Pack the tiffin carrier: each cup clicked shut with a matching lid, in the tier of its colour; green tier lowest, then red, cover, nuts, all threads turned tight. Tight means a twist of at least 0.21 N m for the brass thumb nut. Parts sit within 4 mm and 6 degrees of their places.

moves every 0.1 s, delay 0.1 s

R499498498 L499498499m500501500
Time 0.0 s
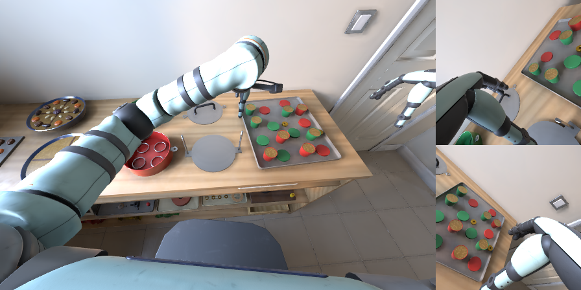C555 R601563320500600500507500600080t513490603i518589604m503590605e619505226 L517581347500600500493500400081t513510603i518411604m503410605e447567314 E504551

L491498502500498500500t500495501i500505501m500505500
L480498507500496500500
L468497512500493500500m500504500
R498498499 L458496517500491500500t500490501i500505501
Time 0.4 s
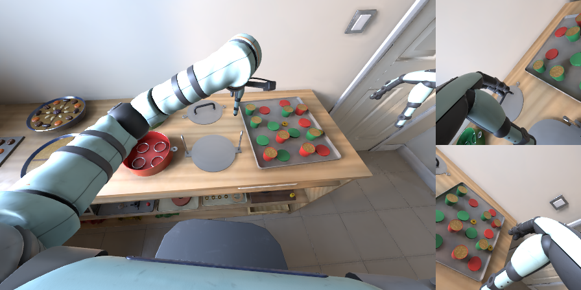C555 R601563320500600500507500600080t513490603i518589604m503590605e619505226 L511581350500600500497500400078t513506604i518416605m503415605e444567314 E504551

L453497519500490500500t500499500i500501500e471502498
L452497520500490500500i500499500e472503497
L453496520500490500500e473501497
L453496519500489500500e474500496
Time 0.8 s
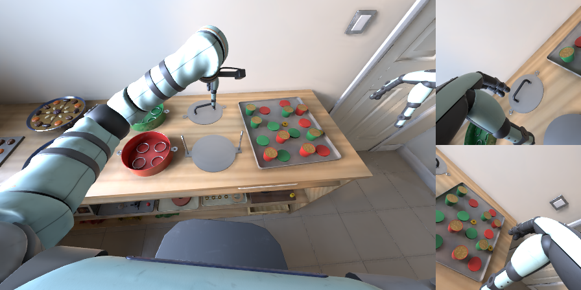C555 R601563320500600500507500600080t513490603i518589604m503590605e619505226 L492580359500600500512500401075t513503605i518417606m503416605e432568313 E504551

L452496519501489501500
L452497520501489501500
L453496520500490500500
L453496519500490500500
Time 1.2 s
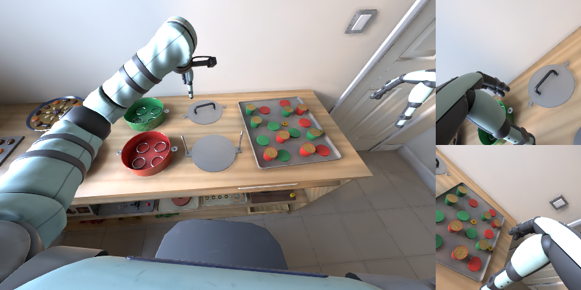C555 R601563320500600500507500600080t513490603i518589604m503590605e619505226 L471579368500600500528500404076t513504604i518416606m503416605e420567311 E504551

L452497519500489500500
L452497520500489500500
L453496520501490501500e490499496
L453496519501490501500
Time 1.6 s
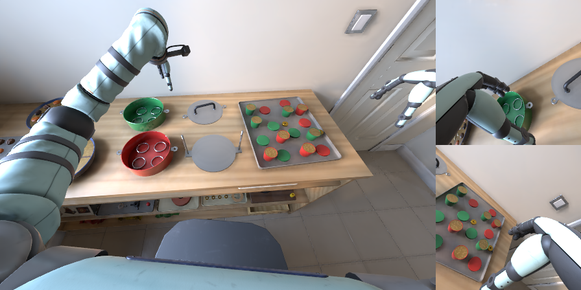C555 R602563320500600500507500600080t513490603i518589604m503590605e619505226 L451578377501600499543499410076t513504604i518416606m503416605e412565309 E504551

L453497519501489500500
L454497519501489500500
L453496519500490501500
L453496520500490501500
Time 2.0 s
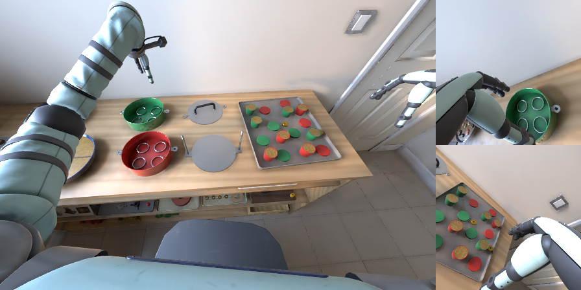C555 R601563320500600500507500600080t513490603i518589604m503590605e619505226 L430577386501600500557499418076t513504604i518416606m503416605e408563307 E504551

L454496520501490500500
L455496519501490501500
L460496516501491501500
L470497512501493501500
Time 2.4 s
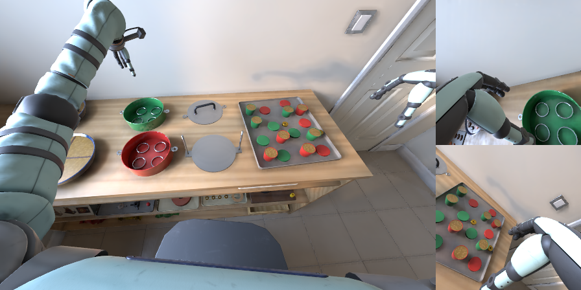C555 R602563320500600500507500600080t513490603i518589604m503590605e620505226 L410576395501600499569499427076t513504604i518416606m503416605e409557309 E504551

L482497507501496501500
L493498502
hold
hold
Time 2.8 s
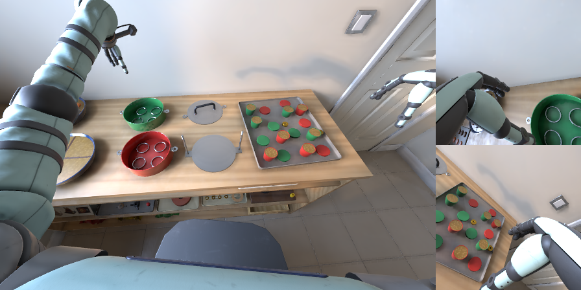C555 R601563320500600500507500600080t513490603i518589604m503590605e619505226 L403576398500600499572500431076t513504604i518416606m503416605e411553310 E504551

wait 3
L500497498
hold
hold
L500498498
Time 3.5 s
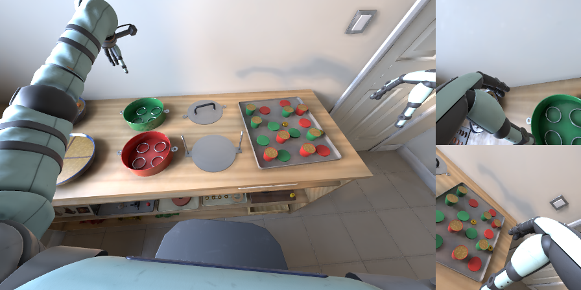C555 R602563320500600500507500600080t513490603i518589604m503590605e619505226 L404576398500600500572500431076t513504604i518416606m503416605e411553310 E504551

hold
R502497499501501501500
R506495500502501502500e507509499
R508494501502501503500e512517498
R509494502503501504500e514521499
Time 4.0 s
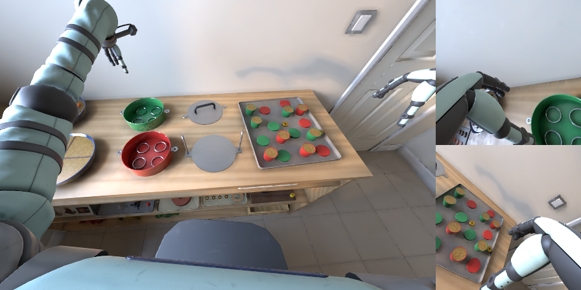C555 R603562321498600502508499600080t513490603i518589604m503590605e621507226 L404576398500600500572500431076t513504604i518416606m503416605e411553310 E504551

R508496505503501505500e516525502
R505496509502500506500e517529508
R498498512502498506500e516531515
R491499516501495505500
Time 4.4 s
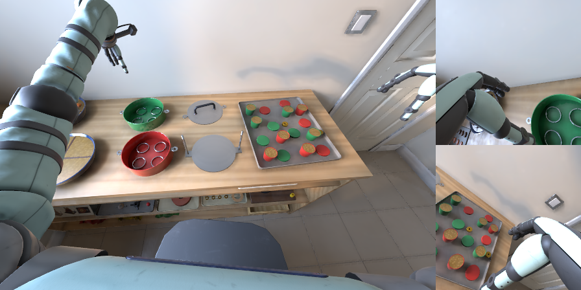C555 R606560324489599505509496600080t513490603i518589604m503590605e627516226 L404575398500600500572500431076t513504604i518416606m503416605e411553310 E504551

R483498520500492503500e510525531
R476497522499491501500e506521536
R469494522499490498500e500512540
R467491521500489496500e495504540
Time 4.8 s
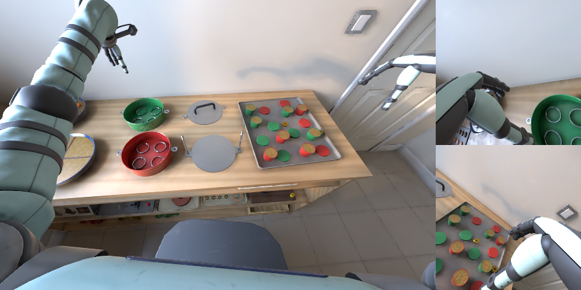C555 R597560333485599503497497600080t513490603i518589604m503590605e631527238 L404576398500600500572500431076t513504604i518416606m503416605e411553310 E504551

R467488518500489494500e492498537
R470487514500491493500e489494535
R474487511500492493500e489492528
R479489508500494494500e490492522
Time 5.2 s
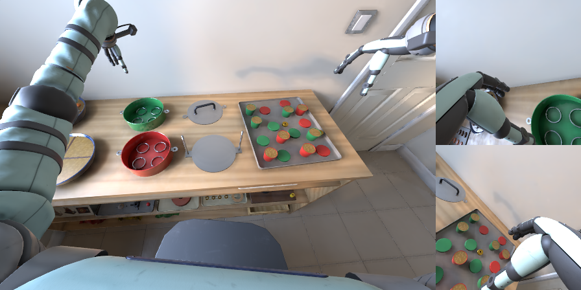C555 R584556341494600500482499598080t513490603i518589604m503590605e628527254 L404576397500600500572500431076t513504604i518416606m503416605e411553309 E504551

R486491505501496495500e492493515
R493494501
R498498499500499499500
hold
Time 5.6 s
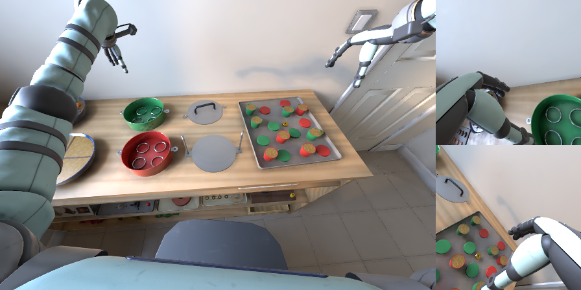C555 R579553343500600500476500597080t513490603i518589604m503590605e625524260 L404576397500600500572500431076t513504604i518416606m503416605e411553309 E504551

hold
R500498499
R500499499 L500500498
R499503499e500507503 L500504498e502506502
R499510499e501516505 L500510499e503516504
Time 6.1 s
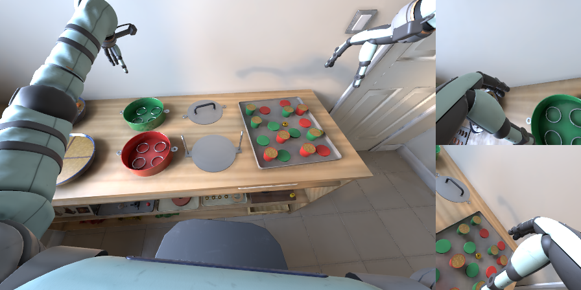C555 R579553344500600500476500597080t513490603i518589604m503590605e625524260 L404576397500600500572500431076t513504604i518416606m503416605e411553310 E504551

R500517500e502524506 L500517499e503526505
R500522501e502527505 L500523500e502530505
R500523500e502526505 L500524500e502531505
R500520499e502524504 L500520499e501529505
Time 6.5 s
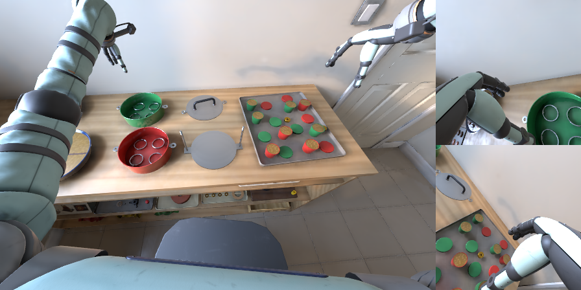C556 R579555342500600500476500597080t513490603i518589604m503590605e626526259 L404577395500600500572500431076t513504604i518416606m503416605e411557308 E504551

R500517498e501522504 L500518497499500500500e501527505
R500517498e501523505 L500518497e501527506
R500518499499500500500e501524506 L500518498e501528506
R499520499e501524506 L500519499e501529506
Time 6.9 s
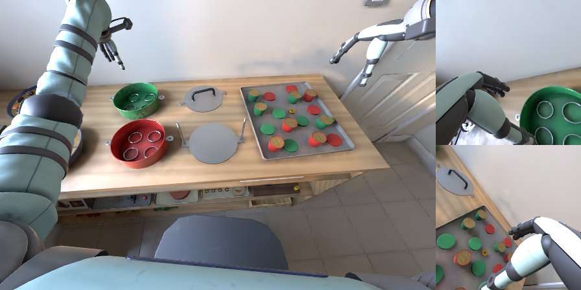C558 R579554337500600500476500597080t513490603i518589604m503590605e627527256 L403577391500600499572499431076t513504604i518416606m503416605e410560306 E504551

R499519499e502524505 L500519499e501530506
R500518499e502524504 L500519499e502531507
R500519499e502525505 L500519498e503532507
R500518498e502525505 L500517498e503530507
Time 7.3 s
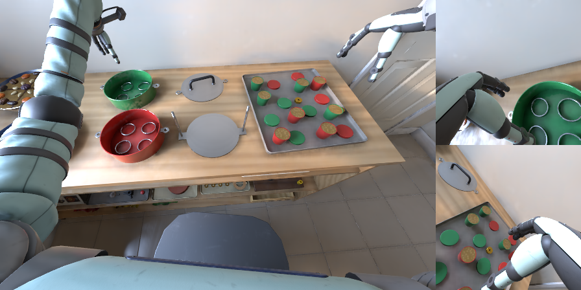C560 R579553332500600499476501597080t513490603i518589604m503590605e627526252 L403576386500600499572499431076t513504604i518416606m503416605e410563302 E504551

R500517498e502524504 L500517498e504530508
R500517498e502524505 L500517498e506532509
R499516498e502525505 L500515498e508533510
R499512498501500501500e502525506 L500511498501500500500e511532512
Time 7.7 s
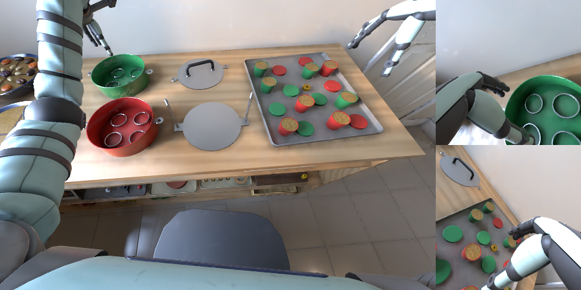C563 R578550326500600499476501597080t513490603i518589604m503590605e628525247 L402573379500600499572499431076t513504604i518416606m503416605e410566300 E504551

R500505497e501519505 L500505498e513524510
R500499497 L500498497e512510507
Le507500502
hold
